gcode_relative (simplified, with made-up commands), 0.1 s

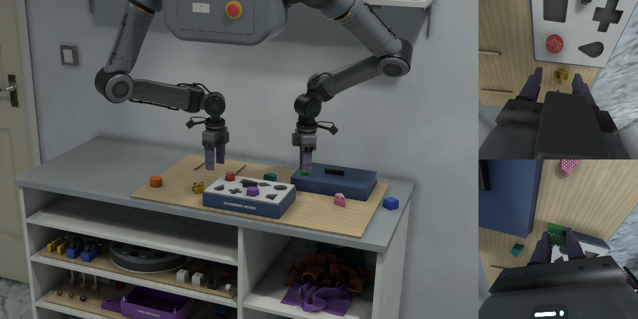R 276 -160 129, 0 0 -100, -88 -47 0, 30. L 214 138 119, 0 0 -100, -100 7 0, 61. Base. Camera -1766 -760 928, 87 36 -34, 38 -92 1

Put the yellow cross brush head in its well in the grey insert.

T1 G91 G1 X-6.6 Y19.3 Z0.2 A0.1 B-0.1 C-8.1 S0.0
T2 G91 G1 X-3.6 Y14.3 Z-1.4 A0.0 B0.0 C-1.3 S66.3
